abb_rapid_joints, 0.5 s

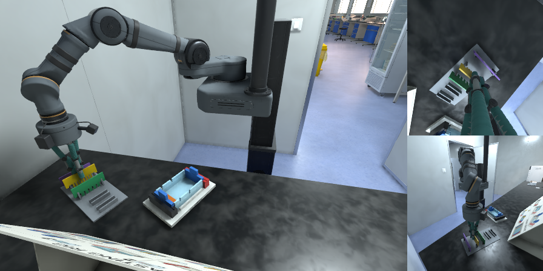R joints -37 -13 62 69 -15 57 -32, 490 452 63, 0 0 -100, 92 -40 0, 9. Torso joints 844. Base. Camera -61 855 505, 24 -83 -51, -97 -25 -4
MoveAbsJ [-36.6,-13.1,61.9,69.4,-15.1,56.6,-32.1], vmax, fine, tool0;
g_MoveTo 8.7;
Set_torso [844.0];
Set_base [0.0,0.0,0.0];

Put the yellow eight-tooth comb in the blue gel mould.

MoveAbsJ [-36.1,-17.8,50.2,78.7,-16.1,60.1,-40.1], vmax, fine, tool0;
g_MoveTo 0.0;
